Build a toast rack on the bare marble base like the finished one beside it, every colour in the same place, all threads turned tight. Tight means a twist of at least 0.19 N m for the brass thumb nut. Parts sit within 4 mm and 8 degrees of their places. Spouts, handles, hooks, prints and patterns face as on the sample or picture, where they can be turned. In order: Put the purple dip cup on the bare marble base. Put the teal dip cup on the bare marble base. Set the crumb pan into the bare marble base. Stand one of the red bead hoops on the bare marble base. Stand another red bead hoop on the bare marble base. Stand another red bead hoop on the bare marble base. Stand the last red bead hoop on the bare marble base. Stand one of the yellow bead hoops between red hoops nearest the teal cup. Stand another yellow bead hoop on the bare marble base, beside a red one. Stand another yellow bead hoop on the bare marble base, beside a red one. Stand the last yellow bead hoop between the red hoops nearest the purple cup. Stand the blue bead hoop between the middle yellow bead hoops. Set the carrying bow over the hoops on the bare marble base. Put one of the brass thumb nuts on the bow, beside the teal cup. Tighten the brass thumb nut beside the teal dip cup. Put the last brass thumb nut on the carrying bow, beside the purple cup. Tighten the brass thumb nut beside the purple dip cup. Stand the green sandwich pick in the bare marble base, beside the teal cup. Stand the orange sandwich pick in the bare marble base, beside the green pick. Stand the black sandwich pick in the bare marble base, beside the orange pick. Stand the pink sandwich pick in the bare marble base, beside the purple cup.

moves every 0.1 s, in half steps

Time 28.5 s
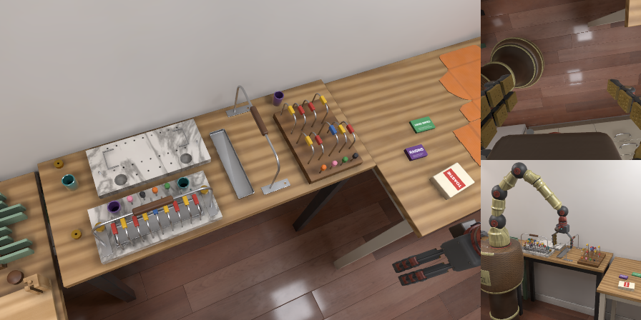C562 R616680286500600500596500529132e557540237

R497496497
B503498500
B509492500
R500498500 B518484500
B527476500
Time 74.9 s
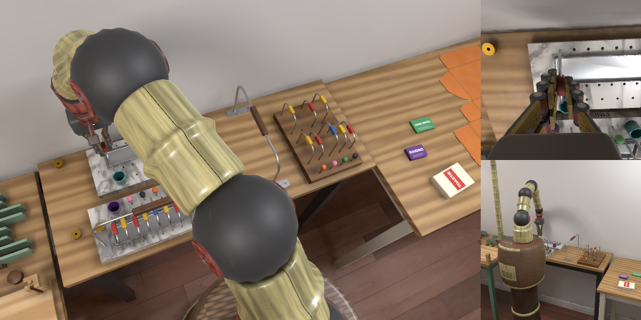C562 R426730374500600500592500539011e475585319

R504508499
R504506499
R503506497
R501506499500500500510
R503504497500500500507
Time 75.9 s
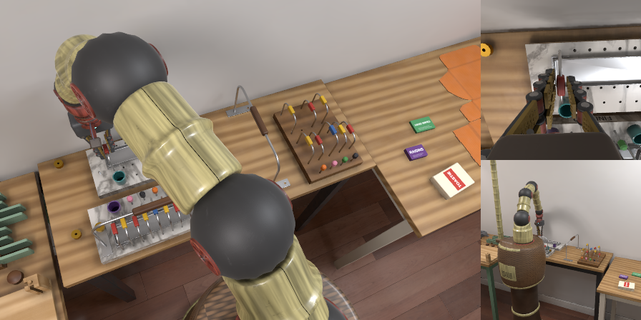C562 R426733374500600500592500539018e474588320

R501496499
hold
hold
hold
R503480500
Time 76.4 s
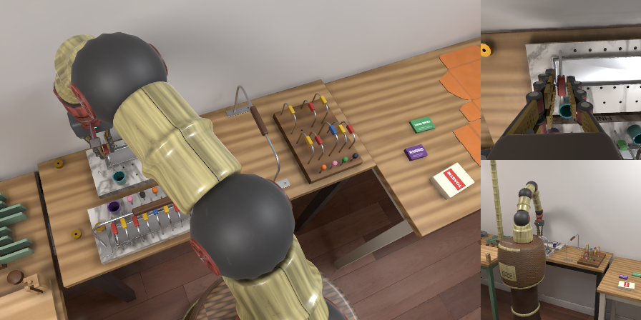C562 R426733374500600500592500539018e474588320

R504460499
R513432499
R528416499
R554412506
R579422507
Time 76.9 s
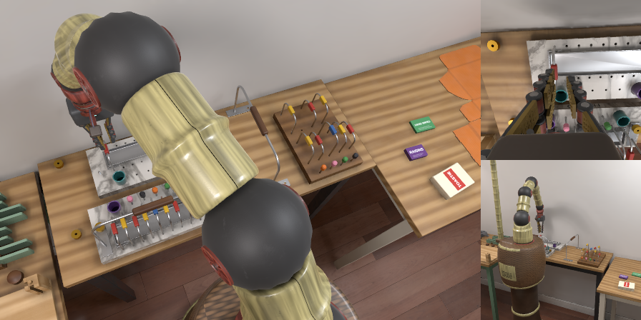C562 R431717375500600500592500539018e481575316

R597442510
R607458512
R613472512
R614480511
R616486509
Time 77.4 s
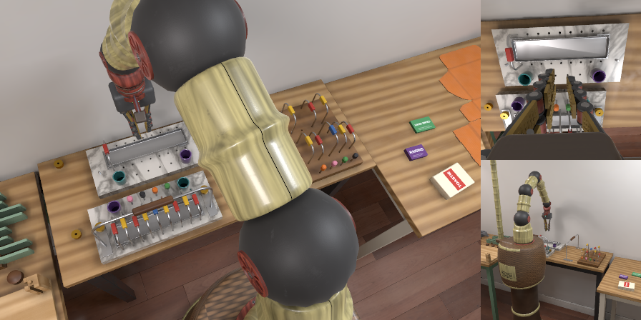C562 R458707378499600500592501539018e497563315

R616490509
R616492509
R616494509
R615492512
R617492511
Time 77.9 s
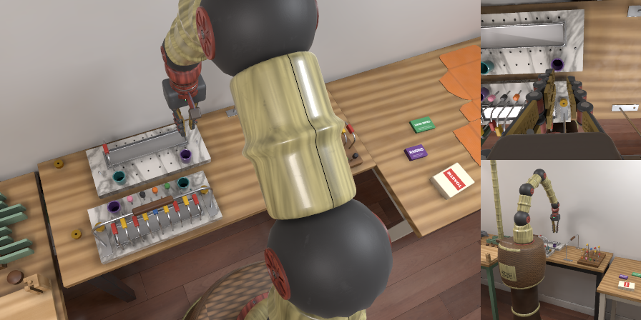C562 R487706381499600500592501539018e512558316

R617492511
R616494509
R614494511
R616492509
R617492511
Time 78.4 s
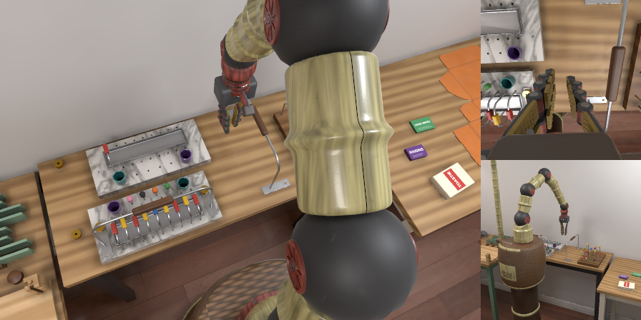C562 R516705384499600500592501539018e527556317

R617492511
R614494511500498497500
R614494511
R614494511
R614494511
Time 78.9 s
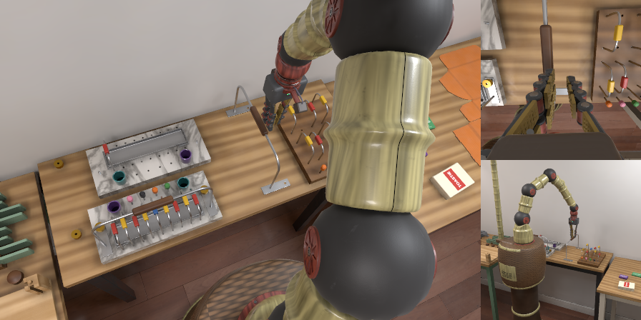C562 R546704387500600500592500540018e542556318

R613496509
R613500509
R610508509
R608514510
R593526508
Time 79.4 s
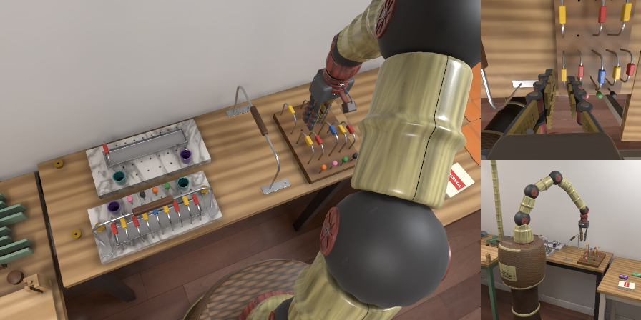C562 R575706391499600500592501540018e557561321

R572536505
R541538501
R517532498
R500520497
R497512497
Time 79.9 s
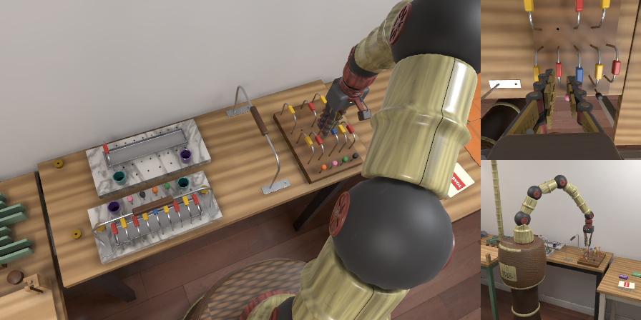C562 R586715392500600500592500540018e564567325

hold
hold
hold
hold
hold
hold
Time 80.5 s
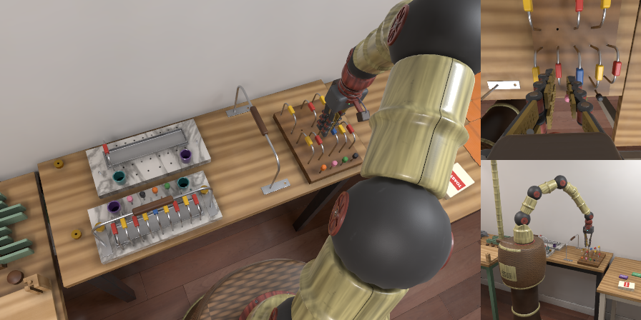C562 R586715392500600500592500540018e564568326

R495496497
R493496495
R495496497
hold
hold
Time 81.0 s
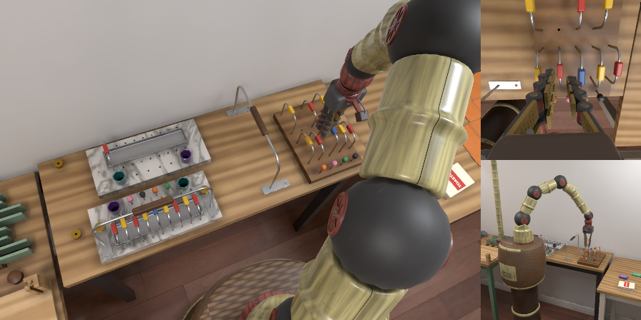C562 R586715392500600500592500540018e563568326

R497500497
R497510497
R496522496500498500500
R499534496
R499540496
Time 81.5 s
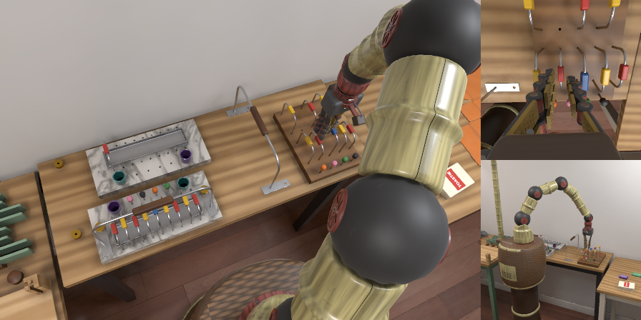C562 R585721392500600500591500541018e564571328

R500544497
R497544497
R497540497
R497532497
R499520499
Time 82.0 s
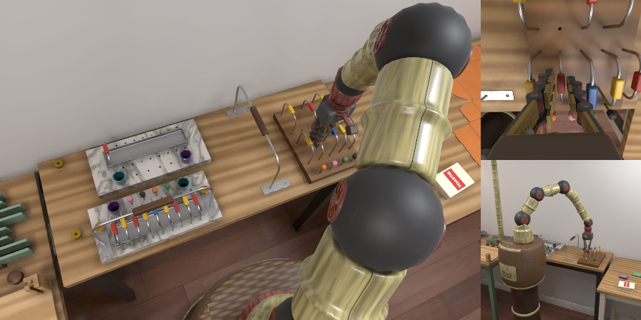C562 R585732392500600500591500541018e565578332

R500510497501500501482
R499504496
hold
hold
hold
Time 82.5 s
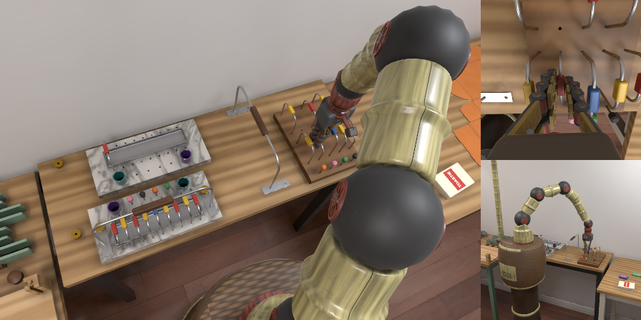C562 R585734391500600500591500541011e566580333

hold
hold
hold
R499480499
R499462499
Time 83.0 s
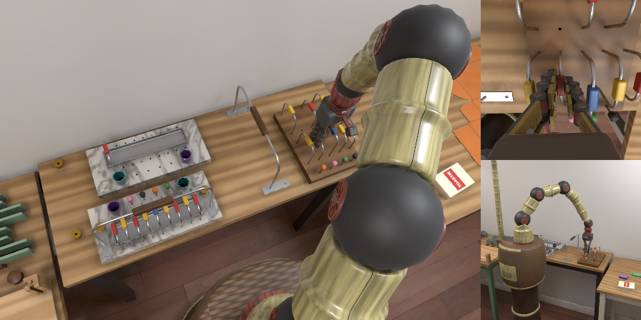C562 R585732392500600500591500541011e566579332

R499442499
R497430497
R497410497
R495396497
R487386498
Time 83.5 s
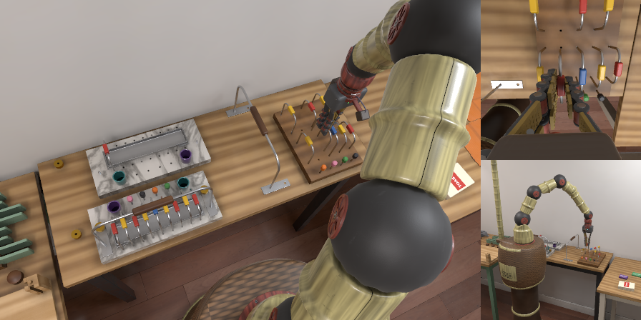C562 R584711391500600501591500541011e563566324

R478384496
R465386497
R452394495
R432408493
R414424491
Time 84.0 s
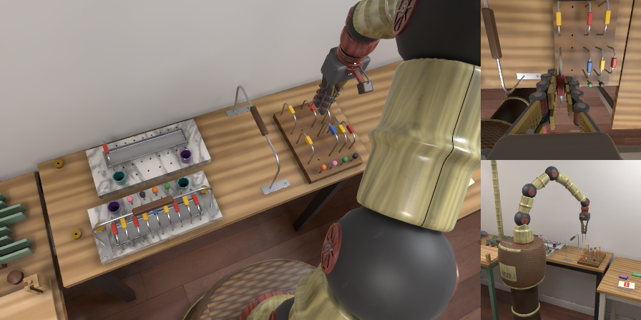C562 R572685390500600501591500541011e554551312

R398450492
R387474491
R384498491500502500500
R386514489
R389524490
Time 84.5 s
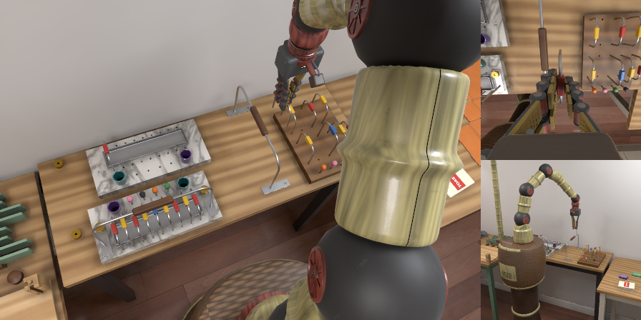C562 R544683389501600500592499540011e541546308

R387528488
R387530488
R387528488
R389528490500500503500
R389528490
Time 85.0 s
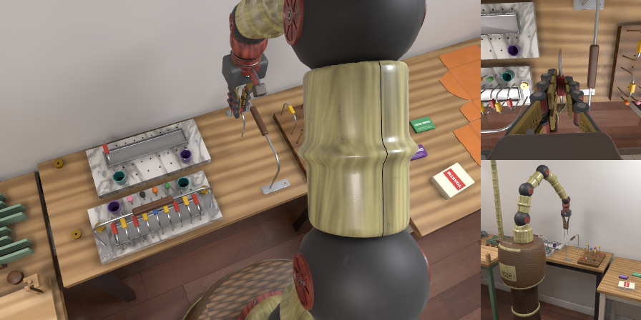C562 R515691386501600500592499540011e529549310

R390530488
R390530488
R390530491
R390530491
R390530488
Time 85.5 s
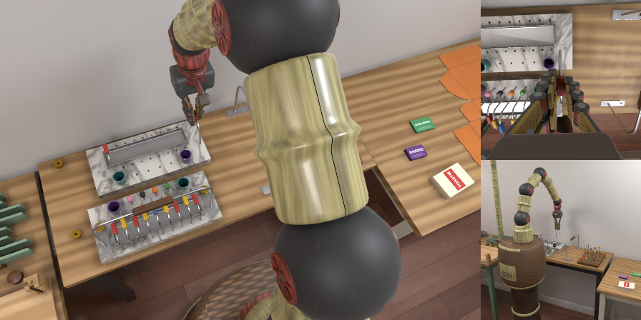C562 R486699384501600500592499540011e514555314

R392528490
R392530490
R393532491
R394536490501502501500
R397540490
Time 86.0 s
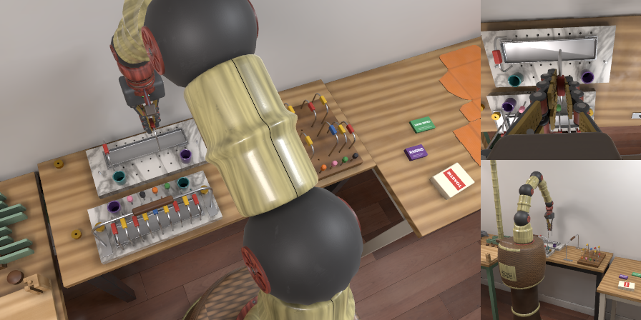C562 R458708381501600500592499539011e498564317

R400546490
R407552492
R428554495
R453552496
R479540497
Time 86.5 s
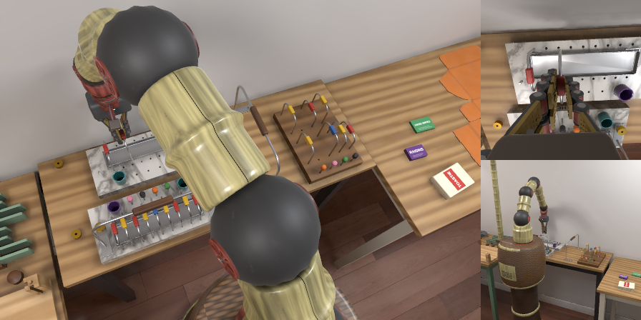C562 R438722380501600500592499539011e484577320

R495528497
R501516499
R504510499
R503504500
hold
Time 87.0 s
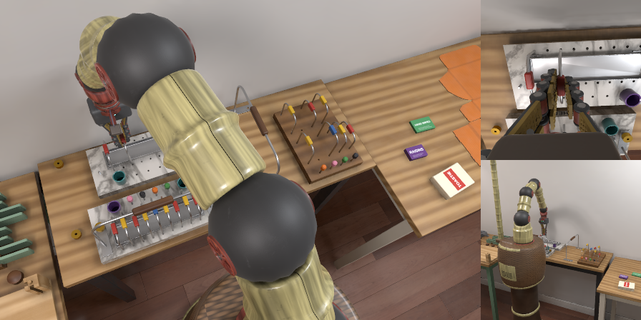C562 R438726380500600500592500539011e482581321

hold
hold
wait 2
R504496499
R507496499
R507496499
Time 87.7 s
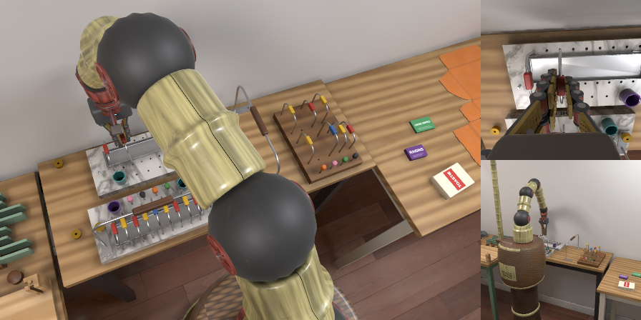C562 R439726380500600500592500539011e483581321

hold
hold
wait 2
R501498499
hold
R501498499
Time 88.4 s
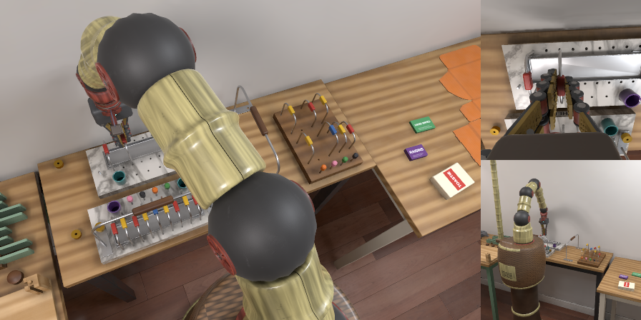C562 R439726380500600500592500539011e483581322

hold
hold
R503496497
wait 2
R503498497
R503500497
R503504497
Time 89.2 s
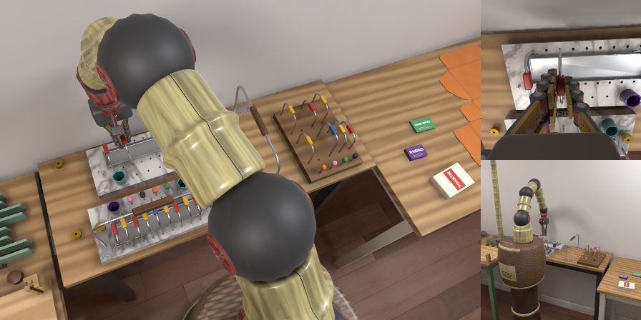C562 R439727380500600500592500539011e482582322

R501504499
R501506499
R501506499
R504508499
R504508499500500503500
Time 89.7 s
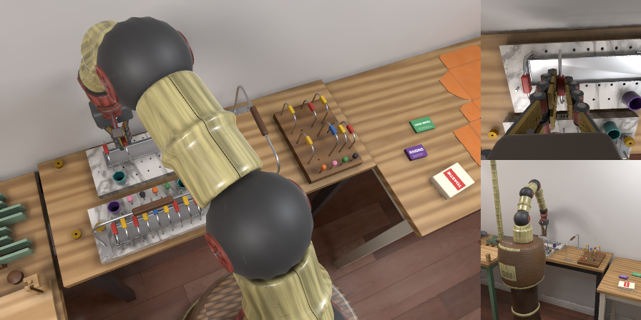C562 R438730380500600500592500539011e482583322

R506508497
R504508496
R503508497
R503508497501500501510
R503504497500500500507
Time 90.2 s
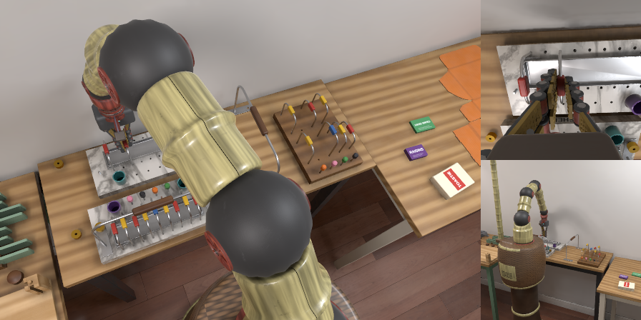C562 R439733380499600500592501539011e482585323

hold
hold
hold
hold
hold
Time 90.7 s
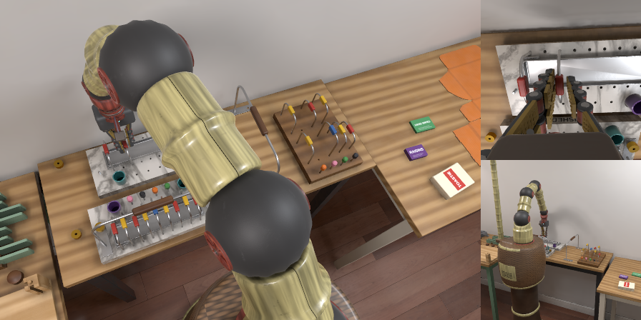C562 R439733380499600500592501539018e482585323

hold
R501480499
R503458500
R510426502
R524408503
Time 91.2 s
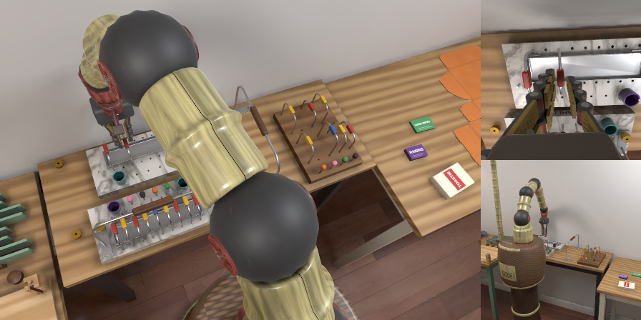C562 R440723380499600500592501539018e484580321

R546400512
R570410518
R591430526
R603448531
R610468533
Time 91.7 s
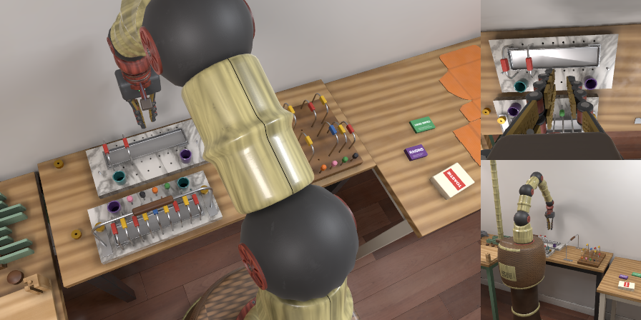C562 R460705386498600500592501539018e497566318

R613478533
R616488531
R616492531
R616496531
R614498532
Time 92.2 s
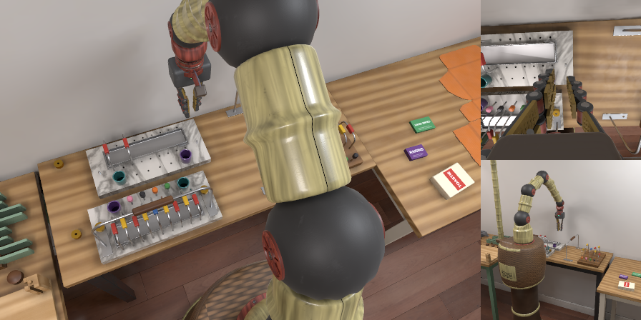C562 R489703395498600500592501539018e513562321

R614498532500498497500
R614498532
R616496533
R616496531
R616496531
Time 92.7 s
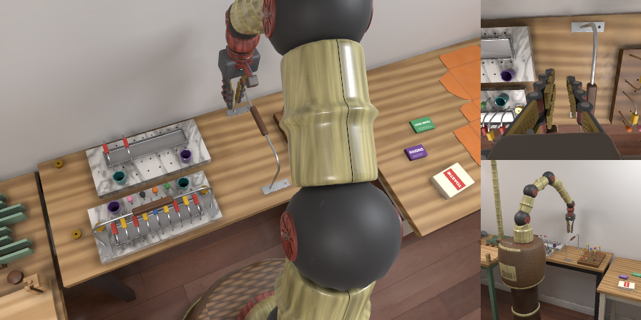C562 R518703404499600500592501540018e527563326

R616498531
R614498532
R613498530
R612498532
R612500529
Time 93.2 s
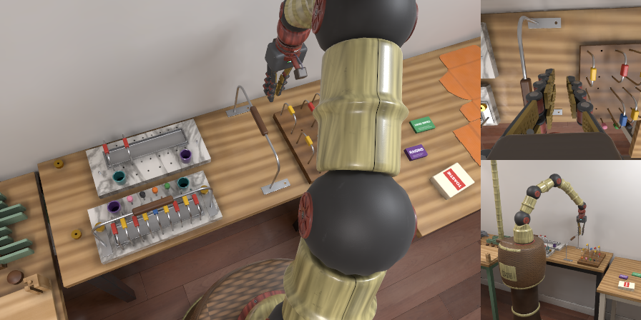C562 R548704413499600500592501540018e542567331

R612502529
R610508530
R607518530
R603528528
R587544522
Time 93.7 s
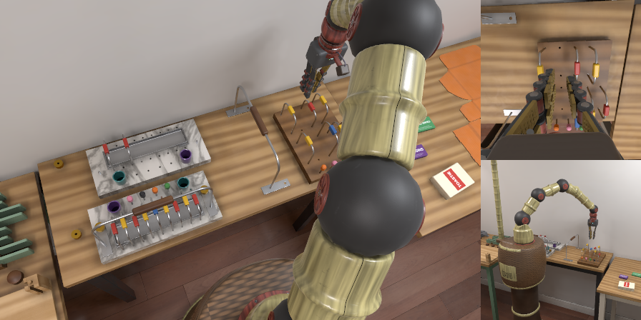C562 R576709421499600500592501540018e557577337

R564554515
R534550508
R511536501
R499522496
R497512497
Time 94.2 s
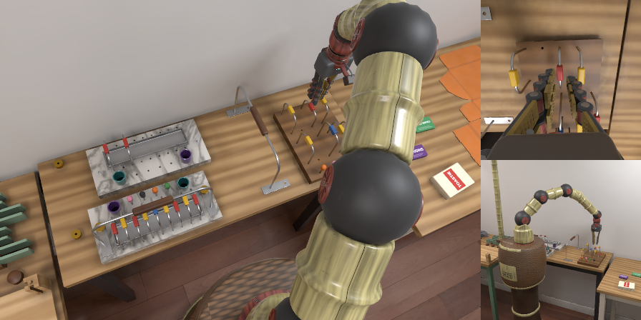C562 R583720423499600500592501540018e562587342

hold
hold
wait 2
R497496497
hold
R496496496
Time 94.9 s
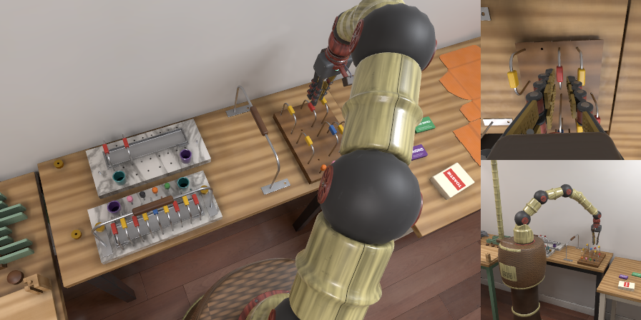C562 R583720423500600500592500540018e562587342

R493496495
hold
hold
hold
R497510497500498500500
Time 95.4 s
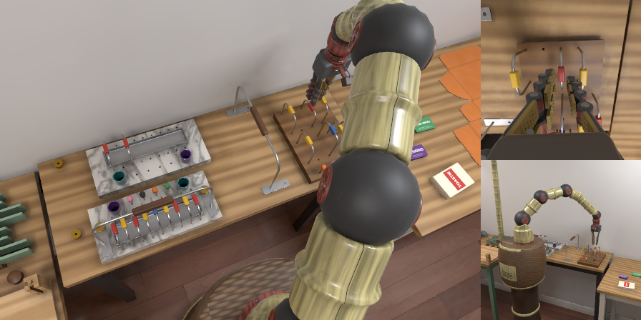C562 R582720423500600500592500540018e562587342

R497522497
R497536497
R499538499
R499540496
R499534496
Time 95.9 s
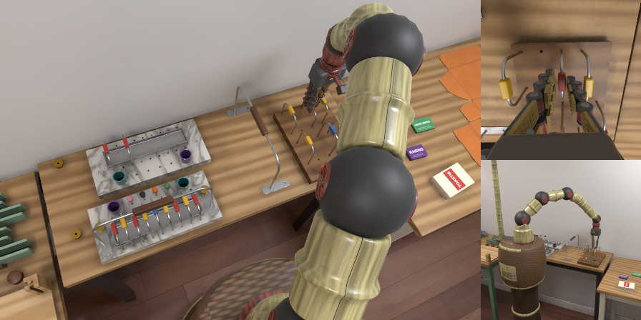C562 R582731423500600500591501541018e562593344

R500522497
R499512496501500499482
R499502499
hold
hold
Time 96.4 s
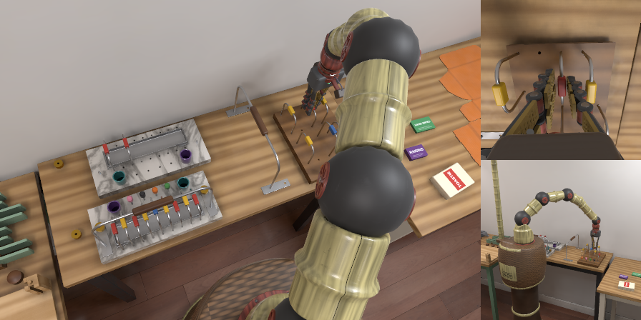C562 R582734423500600500591500541017e562596345

hold
hold
R499496496
hold
hold
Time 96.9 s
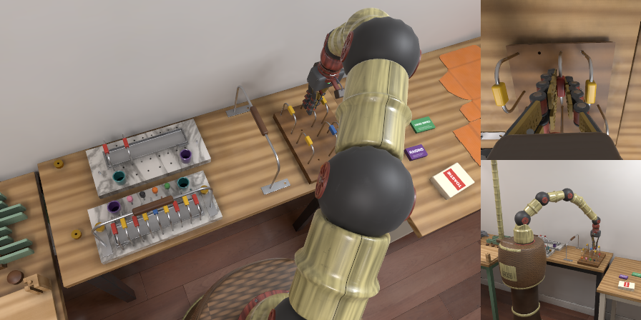C562 R582734423500600500591500541011e562596345

hold
hold
R499496496
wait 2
R499480496
R499462496
R499438496
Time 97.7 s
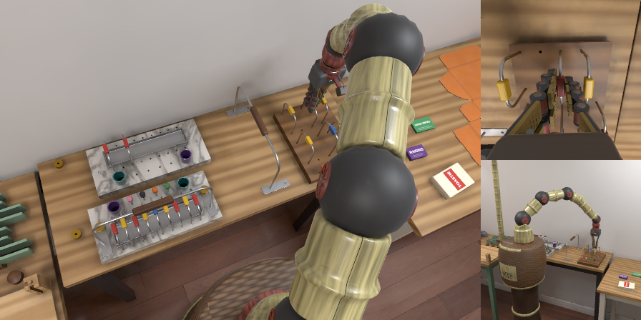C562 R582729423500600500591500541011e562593344

R499426496
R495408497
R489394497
R475386493
R461388489
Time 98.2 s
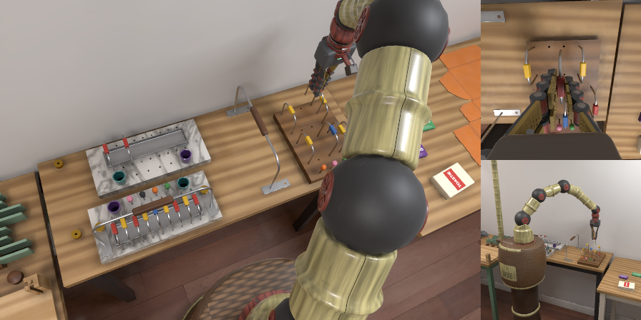C562 R579705422500600501591499541011e559578337

R440396484
R423410480
R408430475
R398448473
R390466470
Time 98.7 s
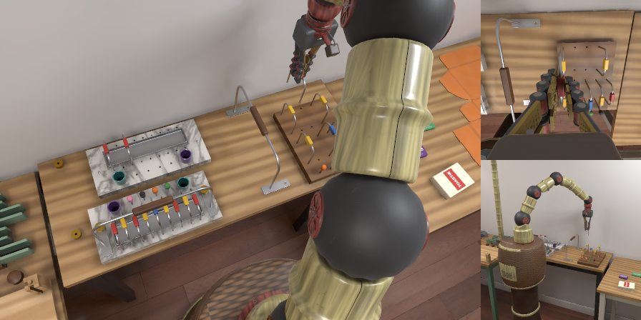C562 R558687416501600501591499541011e548563328

R387480467499500501500
R386492468
R386498468
R386500468
R384500467
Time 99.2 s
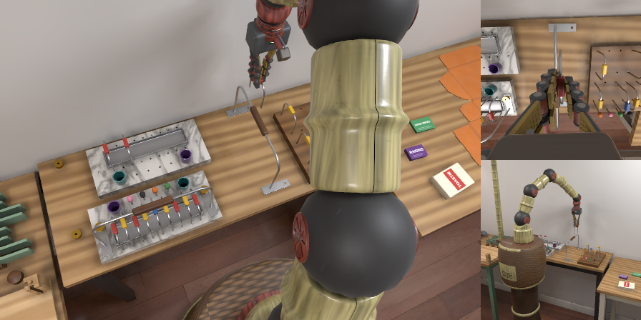C562 R528686408501600500591499541011e535557322

R386500468
R387502467
R387502467499502501500
R387502467
R388508468
